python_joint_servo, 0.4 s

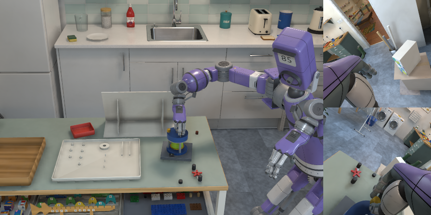R joints 111 65 -92 88 120 -64 -62, 505 -274 157, 0 0 -100, 24 97 -1, 9, tips 16 34 124, 24 57 125, 6 58 125, -10 43 55. L joints 50 86 23 126 84 -108 49, 362 385 397, 0 0 -100, -94 -34 0, 96, tips 15 12 123, 21 -106 124, 4 -106 125, -13 -107 122. Torso joints 434. Base. Camera 1018 1305 1169, -22 -86 -47, -97 24 2
right.servo_j([1.936, 1.139, -1.604, 1.539, 2.102, -1.111, -1.084])
right.gripper.move(0.009)
right.move_thumb(0.016, 0.034, 0.124)
right.move_index(0.024, 0.057, 0.125)
right.move_middle(0.006, 0.058, 0.125)
right.move_ring(-0.010, 0.043, 0.055)
left.servo_j([0.864, 1.509, 0.401, 2.207, 1.465, -1.885, 0.863])
left.gripper.move(0.096)
left.move_thumb(0.015, 0.012, 0.123)
left.move_index(0.021, -0.106, 0.124)
left.move_middle(0.004, -0.106, 0.125)
left.move_ring(-0.013, -0.107, 0.122)
torso.move(0.434)
base.move(0.000, 0.000, 0.000)

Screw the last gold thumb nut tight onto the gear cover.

right.servo_j([1.930, 1.140, -1.602, 1.538, 2.102, -1.102, -1.094])
right.gripper.move(0.000)
right.move_thumb(0.016, 0.044, 0.121)
right.move_index(0.023, 0.052, 0.123)
right.move_middle(0.006, 0.052, 0.123)
right.move_ring(-0.010, 0.042, 0.056)
